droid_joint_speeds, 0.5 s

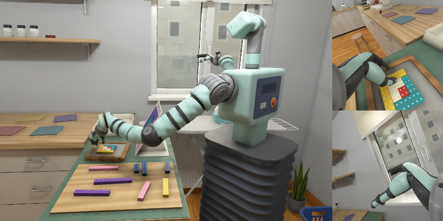R joints 39 28 9 130 44 -86 107, 515 -227 499, 74 64 -19, 66 -65 38, 81, tips 13 -10 103, 18 89 104, 3 90 105. L joints 22 46 -1 69 62 -65 72, 551 498 62, 29 -45 -85, -64 -75 18, 15, tips 13 -20 105, 13 -59 105, 5 -37 62. Torso joints 365. Base. Camera -496 944 551, 72 -64 -27, -66 -75 2

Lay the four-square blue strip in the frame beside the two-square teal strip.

[0.00, 0.00, 0.00, 0.00, 0.00, 0.00, 0.00, 0.00, 0.000, 0.000, 0.000, 0.000, 0.000, 0.000, 0.000, 0.000, 0.000, -0.08, 0.09, 0.02, 0.11, 0.20, -0.08, -0.20, 0.69, -0.001, 0.014, 0.000, 0.000, -0.014, 0.000, 0.000, 0.000, 0.000, 0.000, 0.000, 0.000, 0.000]
